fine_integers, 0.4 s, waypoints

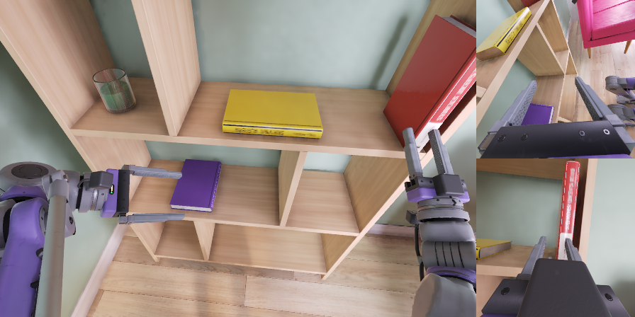R 483 -327 983, 94 0 35, 0 -100 0, 39. L 359 168 879, 40 -77 -51, -91 -25 -33, 80. Head 6 46. Camera 88 8 1291, 69 7 -72, 10 -99 0
48338,-32675,98334,17937,30,25785,3894,35896,16819,87865,18187,-16638,13219,8000,1013,8080

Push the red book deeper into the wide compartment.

52883,-32655,98347,17965,36,25776,3895,35905,16820,87860,18184,-16637,13216,8000,1013,8080
